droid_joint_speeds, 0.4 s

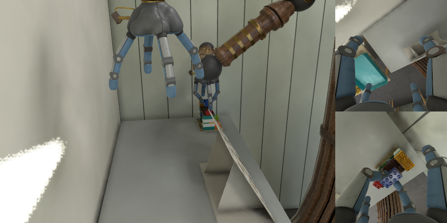R joints 2 55 102 111 127 93 -104, 294 -679 149, 1 1 -100, -98 22 0, 25, tips 0 -22 178, 117 0 177, 0 22 178, -116 0 177. L joints 32 98 -83 82 97 -98 141, 773 151 551, 0 0 -100, 0 -100 0, 195, tips 0 110 179, 110 0 179, 0 -110 179, -110 0 179. Torso joints 485. Camera 964 912 769, -25 -90 -37, -96 28 -5

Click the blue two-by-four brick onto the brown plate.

[-0.01, -0.03, 0.04, -0.06, 0.03, -0.07, 0.03, 0.95, 0.000, 0.000, 0.000, 0.000, 0.000, 0.000, 0.000, 0.000, 0.000, 0.000, 0.000, 0.000, 0.00, 0.00, 0.00, 0.00, 0.00, 0.00, 0.00, 0.00, 0.000, 0.000, 0.000, 0.000, 0.000, 0.000, 0.000, 0.000, 0.000, 0.000, 0.000, 0.000, 0.000]
